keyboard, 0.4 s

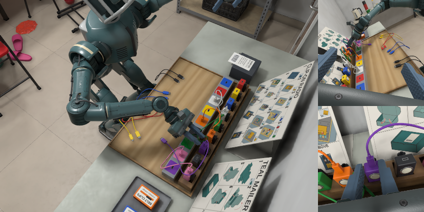R 160 955 473, 75 46 -48, -54 -1 -84, 25. L 302 777 1054, -58 19 -79, -56 61 56, 110. Base. Camera 1081, 0 84 55, 100 0 0

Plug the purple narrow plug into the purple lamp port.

R> a62 r24 w36 i7 e4 j10
